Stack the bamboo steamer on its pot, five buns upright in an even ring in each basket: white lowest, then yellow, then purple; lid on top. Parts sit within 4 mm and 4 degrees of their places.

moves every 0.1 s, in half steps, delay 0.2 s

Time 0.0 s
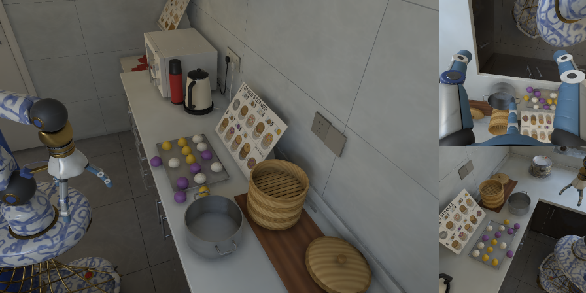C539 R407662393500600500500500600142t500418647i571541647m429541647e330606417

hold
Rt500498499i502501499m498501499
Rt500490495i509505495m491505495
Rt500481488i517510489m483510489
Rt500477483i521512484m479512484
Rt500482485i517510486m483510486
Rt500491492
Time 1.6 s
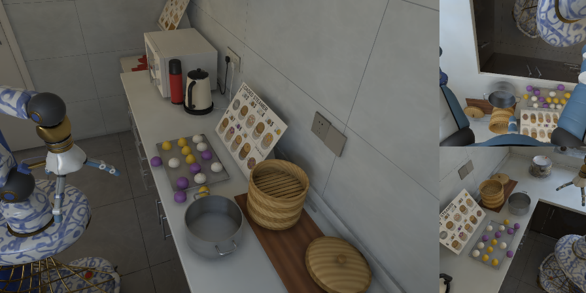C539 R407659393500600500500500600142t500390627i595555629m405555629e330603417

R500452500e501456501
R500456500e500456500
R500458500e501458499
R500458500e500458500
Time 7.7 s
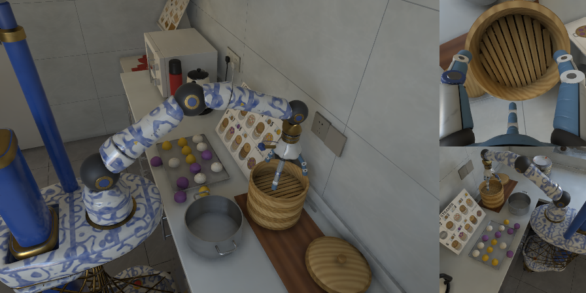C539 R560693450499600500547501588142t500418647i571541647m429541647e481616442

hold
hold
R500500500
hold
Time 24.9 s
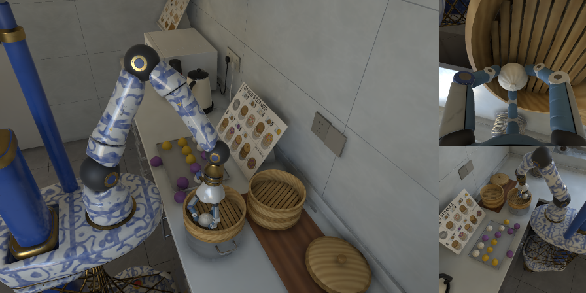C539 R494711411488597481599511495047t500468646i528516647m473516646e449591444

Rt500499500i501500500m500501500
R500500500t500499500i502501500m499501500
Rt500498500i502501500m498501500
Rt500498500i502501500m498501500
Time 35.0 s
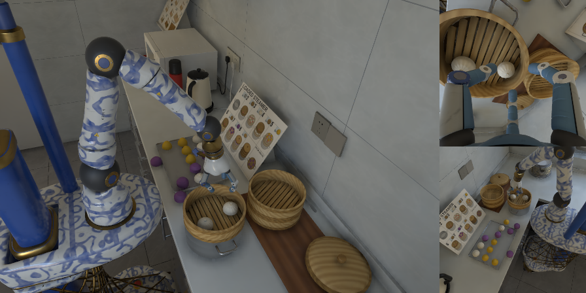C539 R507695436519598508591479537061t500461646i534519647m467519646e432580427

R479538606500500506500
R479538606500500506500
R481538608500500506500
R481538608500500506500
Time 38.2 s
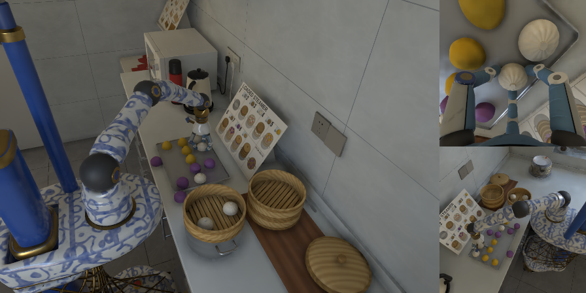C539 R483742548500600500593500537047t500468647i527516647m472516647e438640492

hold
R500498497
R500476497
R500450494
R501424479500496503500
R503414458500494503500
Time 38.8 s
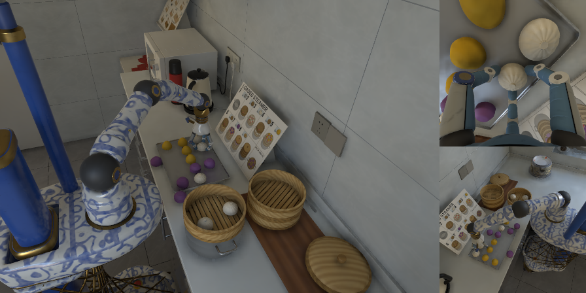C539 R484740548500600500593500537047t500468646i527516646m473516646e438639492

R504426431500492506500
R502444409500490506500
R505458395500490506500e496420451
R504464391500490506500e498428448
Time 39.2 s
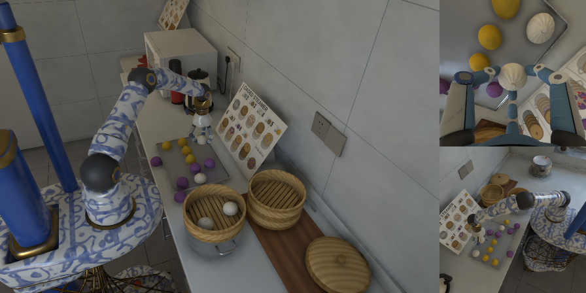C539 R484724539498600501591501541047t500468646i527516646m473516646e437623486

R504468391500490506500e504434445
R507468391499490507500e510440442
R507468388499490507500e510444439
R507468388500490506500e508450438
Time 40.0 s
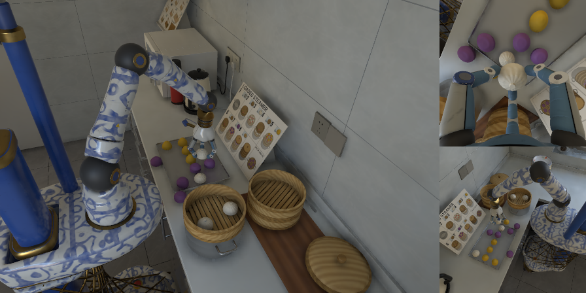C539 R486710494491600503584506554047t500468646i527516646m473516646e438595460

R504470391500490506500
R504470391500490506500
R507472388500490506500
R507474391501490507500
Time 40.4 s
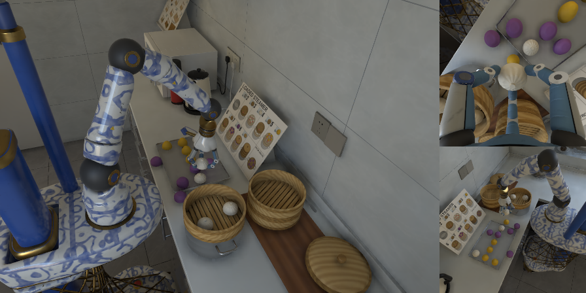C539 R487705475488599504580507560047t500468646i527516646m473516646e439588447

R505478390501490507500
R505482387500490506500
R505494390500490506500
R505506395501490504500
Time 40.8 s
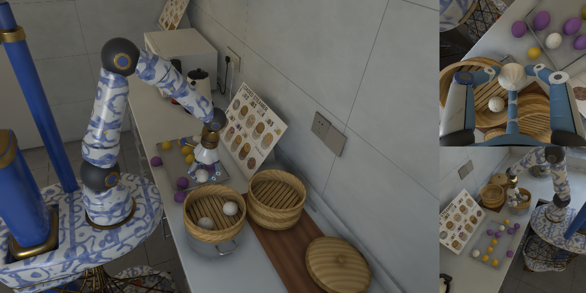C539 R488698449483598505574509566047t500468646i527516646m473516646e439583434

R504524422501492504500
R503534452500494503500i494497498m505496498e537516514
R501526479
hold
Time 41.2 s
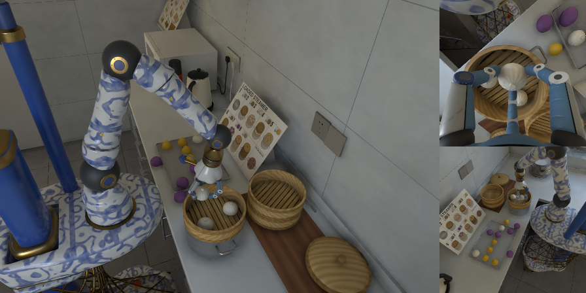C539 R489699428479598506569510571047t500468646i527516646m473516646e442583429

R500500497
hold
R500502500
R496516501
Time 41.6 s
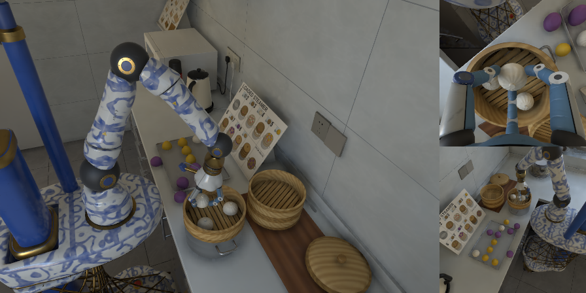C539 R489703426479598506568511572047t500468646i527516646m472515646e445585431

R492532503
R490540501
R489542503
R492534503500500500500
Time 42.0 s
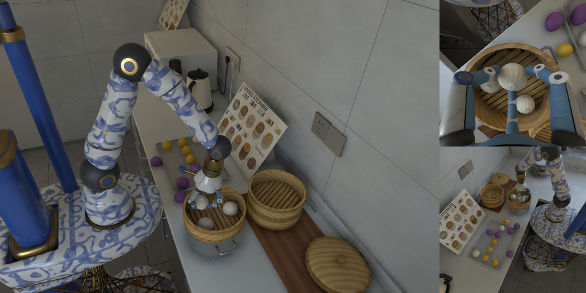C539 R489706426479598505568511572047t500468646i527516646m472515646e447586432

R493526501t500504499i496498499m504498499
R497512500t500501500i499499500m501499500
Rt500499500i501500500m499500500
Rt500499500i501501500m499501500
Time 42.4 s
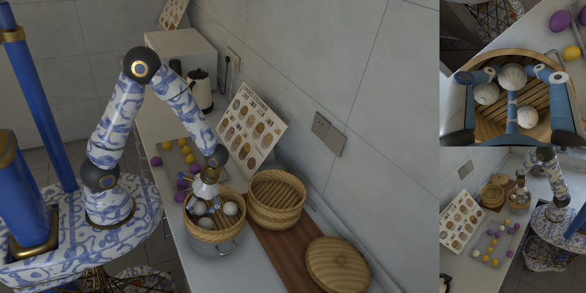C539 R487714426478597505568511572047t500468646i527516646m472515646e452588435

R500500500t500498500i502501500m498501500
Rt500498500
Ri502501500m499501500
Rt500499500
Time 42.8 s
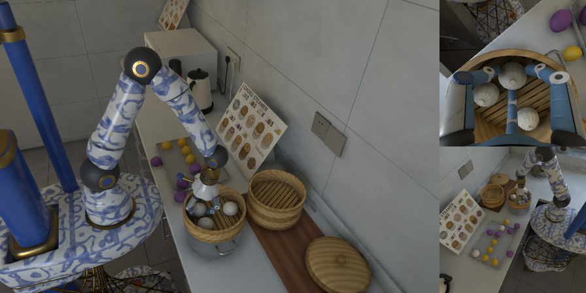C539 R487714426479598505568511572051t500466647i529517647m470516646e452589435

Rm499501500
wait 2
R507470499m500501500
R513440501t500497500i503501500m498502500
R513426524499508499500i503502500m497502500
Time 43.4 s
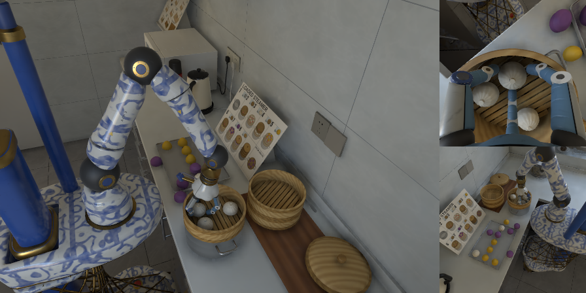C539 R487714426478597505568511572055t500464647i531518647m469517646e452589435

R510430552494516497500t500497500
R503456582493522496500
R495486602494524494500
R489500613494526494500
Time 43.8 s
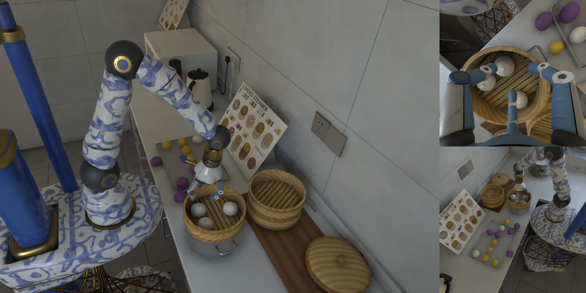C539 R489701431480598505573511568061t500462647i533519647m467519646e442584432

R488504615496526493500e479506541
R488508615494526492500
R489514610496526493500
R489522608497526492500
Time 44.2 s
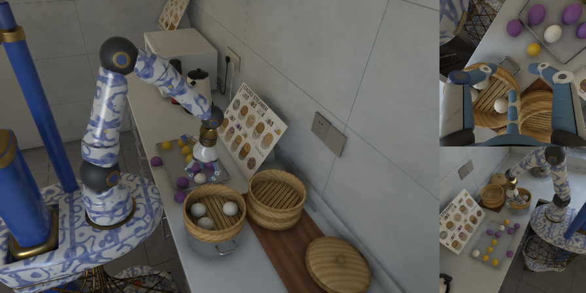C539 R487700457486599503585510551062t500461647i533520647m466519646e437584438

R489536605497526492500
R489556593497526492500
R493574581499526493500
R495588559500526492500e506552576
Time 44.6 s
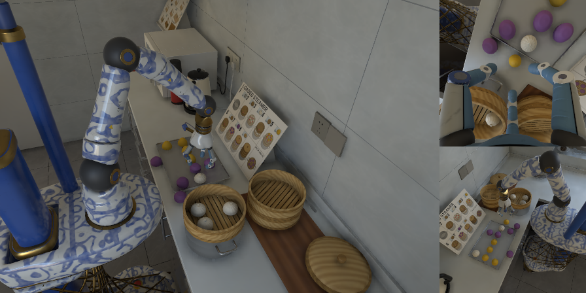C539 R485706479492600501594507533062t500461647i534520647m466519646e435588450

R496594541500526492500e507554569
R499586521500522492500
R500566508501516493500
R500538500501508496500
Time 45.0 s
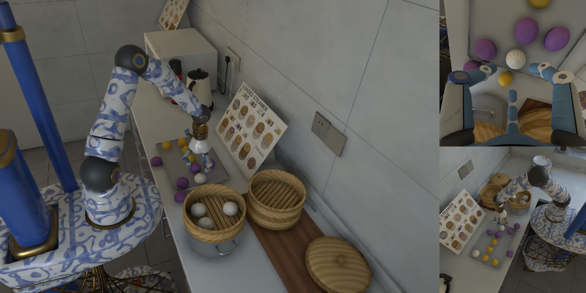C539 R484724491497600500599503515062t500461647i534520647m466519646e436599467

hold
hold
hold
R501522501
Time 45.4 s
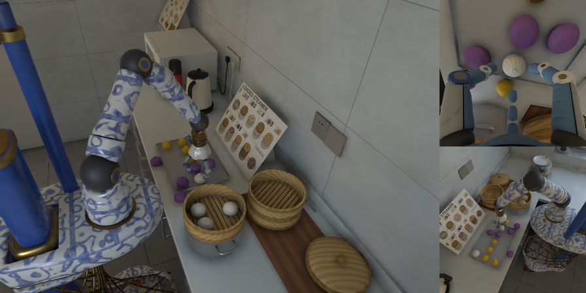C539 R484731491500600500600500510062t500461647i534520647m466519646e438604471

R501542504t500503500i498498500m502499500
R501548501t500509500i493496500m507496500
R500538500t500512500i490494500m510494500
R500522500t500510500i490494500m510494500
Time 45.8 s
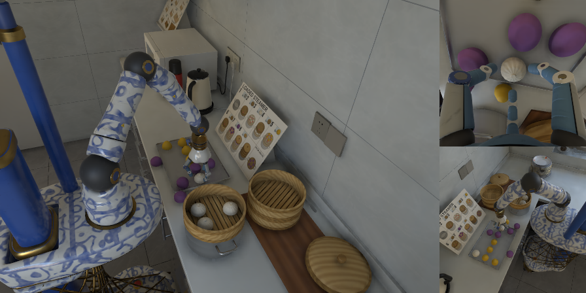C539 R484735492500600500600500510061t500461647i533519647m466519646e440607473

Rt500500499i501500500m504498500
Rt500504498i496497498m503498499
Rt500507497i492495496m507496497
Ri491495497
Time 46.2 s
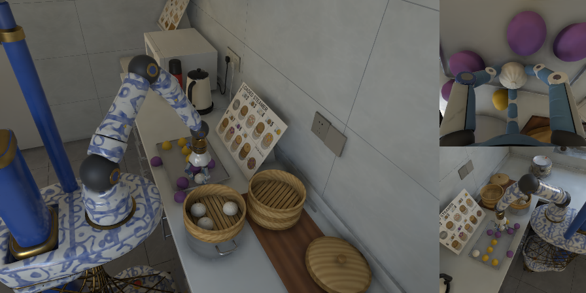C539 R484740492500600500600500510047t500469647i528516648m473516647e443610475

Ri492496498
R501496499
R501478499
R500452497500502500500
R500426494503506500500
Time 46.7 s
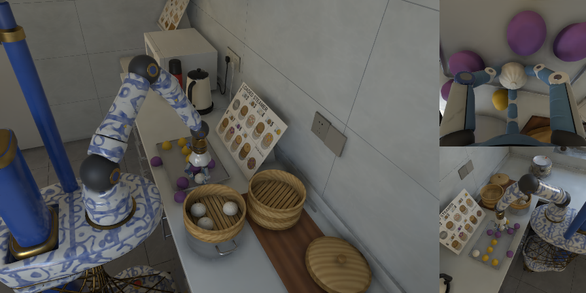C539 R484740492500600500599500510046t500470646i527516647m473515646e443610474

R503406489506512500500
R506398477506518500500e463442446
R508400466506520503500e466444441
R511408452507520504500
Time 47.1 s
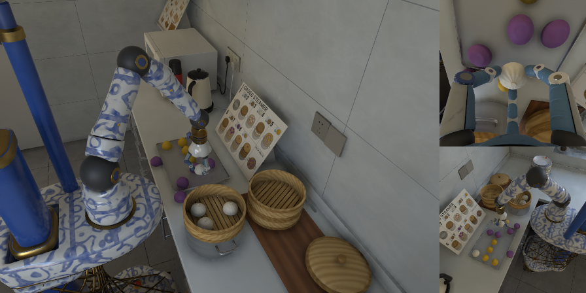C539 R484726491500600503600500506046t500470646i527516647m473515646e437601468

R515420436508520503500
R521434419507522501500
R525448409506522503500
R526464402507520504500
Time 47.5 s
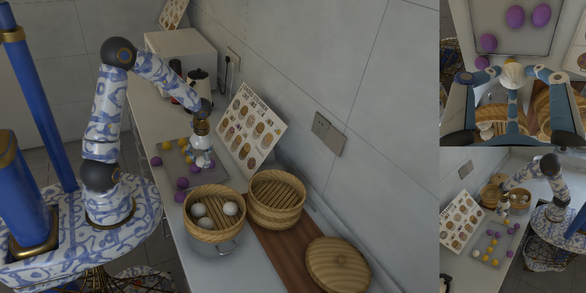C539 R487707481500600509600501491046t500470646i527516647m473515646e432589453

R526478397507520504500
R528488395507520504500
R526494397507520504500
R526500399506520506500e524502484
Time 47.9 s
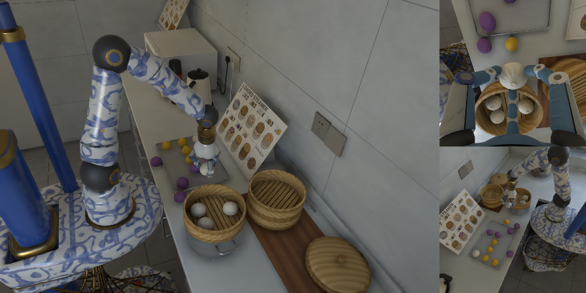C539 R492698461499599515597504476046t500470646i527516647m473515646e433583438

R525506404506520506500e531508494
R519518426504516504500t500506499i493494498e537512503
R514524449503512503500e537512505
R506518475e523508506
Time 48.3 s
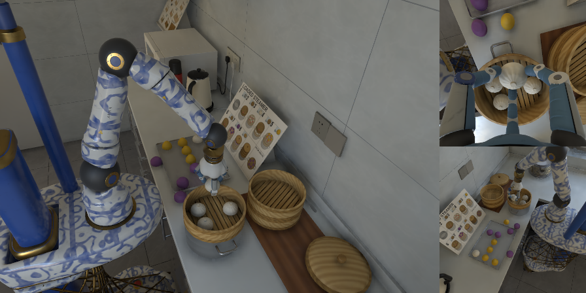C539 R498699438498598522591510461046t500470646i527516647m473515646e438583433

R501506493500502500500
R500500500
hold
hold
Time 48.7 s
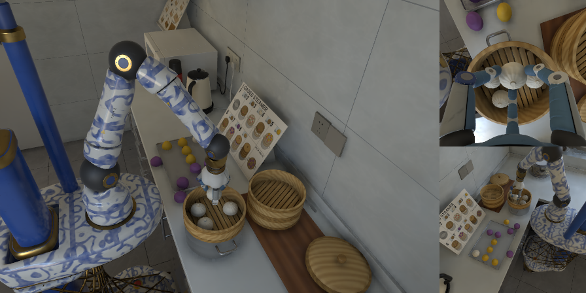C539 R500702433498597523590512458046t500470647i527515647m473515646e443585434

hold
R499516504
R499534510
R497544511
R497542511
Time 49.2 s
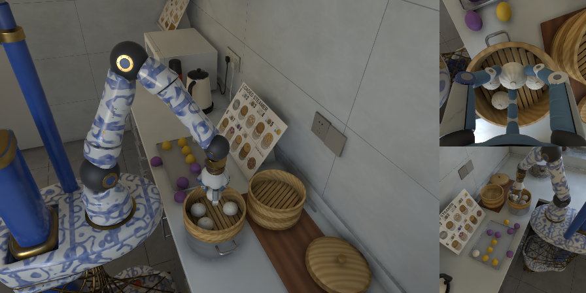C539 R499704434498597523590511458046t500470647i527515647m473515646e444585435

R497534508
R500526506t500505499i494497498m505497499
R500514503t500502500i498499500m502499500
Rt500499500i501500500m499500500
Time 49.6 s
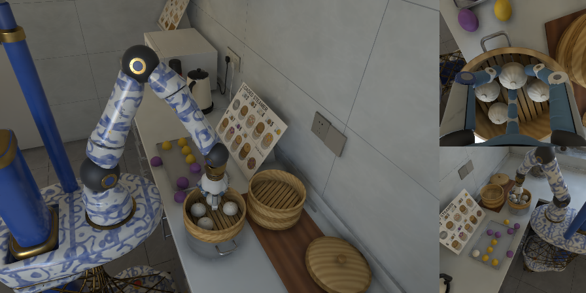C539 R499712436498597522590512458046t500470647i527516647m473515646e450589438

Rt500499500i501500500m499501500
Rt500498500i502501500m498501500
Rt500498500i502501500m498501500
Rt500497500i503502500m498501500
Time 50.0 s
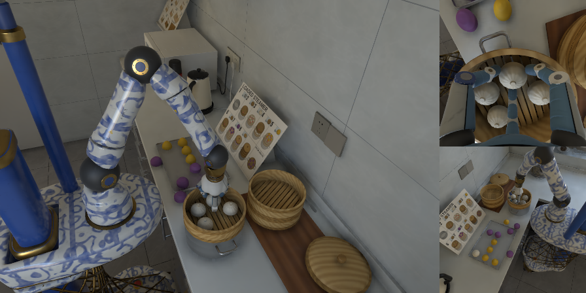C539 R499714436498597523590512458049t500468647i529516647m471516647e451590439

Rt500497500
Rt500498499i501501499
hold
hold
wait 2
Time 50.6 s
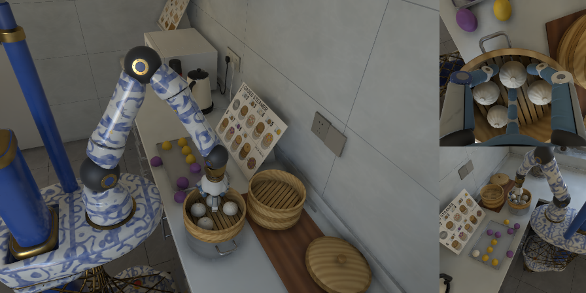C539 R499713436498597523590511458056t500464646i531518646m469517647e451590439

R500470494
R499440490t500499500i501500500m498501500
R494418503499498499500
R493418527497494497500t500499500
R489450562496492499500
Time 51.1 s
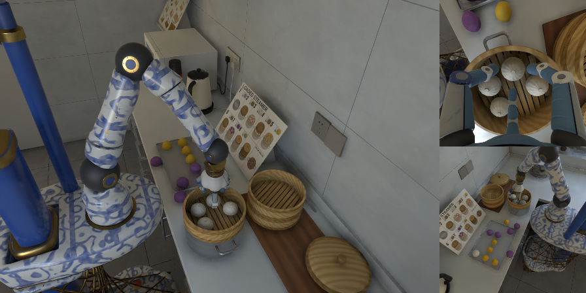C539 R499705435499597523590511458057t500463646i532518646m468518647e447587436

R485488592494492497500e469496520
R485514606494492497500e485506541
R482522606497490497500e492512548
R481526605499490496500
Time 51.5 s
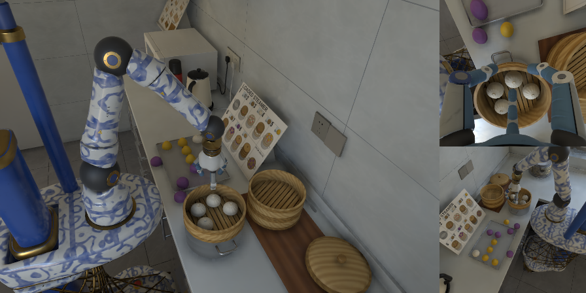C539 R497697450500598519592507462058t500463646i532518646m467518647e435582434

R482526606499492496500
R484526608496492496500
R482526606497492497500
R482526606499490496500
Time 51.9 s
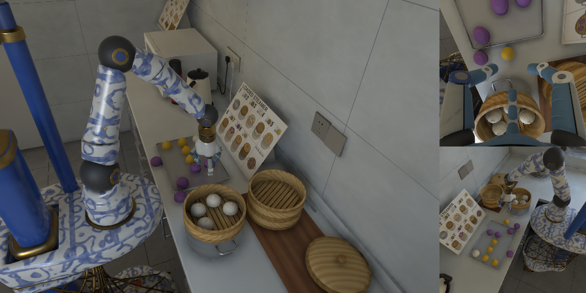C539 R493703472501599516595504468058t500463646i532518646m467518647e434585445

R482526606499490496500
R482526606497492497500
R482526606497492497500e483544568
R484528608499490496500
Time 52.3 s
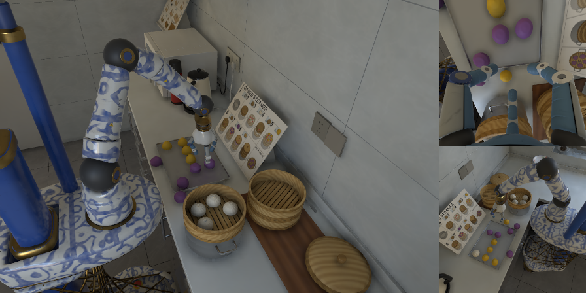C539 R489708494503599513597501474058t500463646i532518646m467518647e432592458

R482528606499490496500
R485526606497492497500
R484526605496492496500
R484528605497490494500
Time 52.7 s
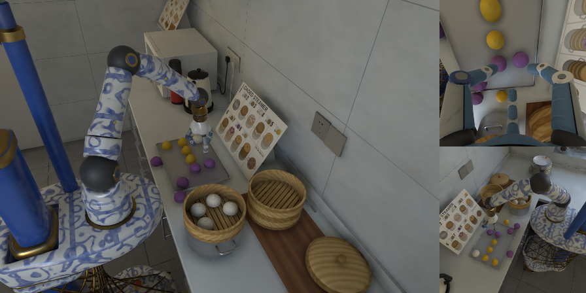C539 R485714517504599510598498481058t500463646i532518646m467518647e429602472

R482530606499490496500
R486532605497490497500
R488534603497492497500
R486536602499492499500
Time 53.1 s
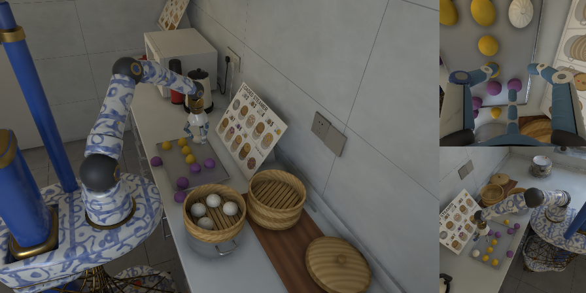C539 R482719536506600507599495487058t500463646i532518646m467518647e427616483

R486540596499492499500
R489542574500492497500
R495538548500494497500
R499522524
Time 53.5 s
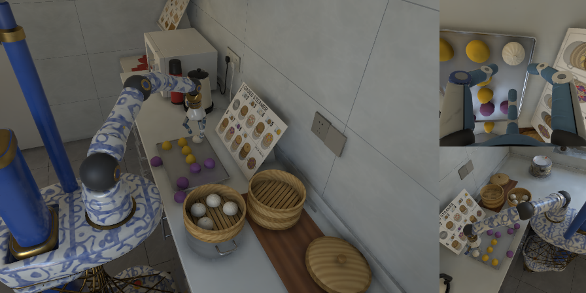C539 R478727558507600504600494493058t500463646i532518646m467518647e430636493

R501508507
hold
hold
hold
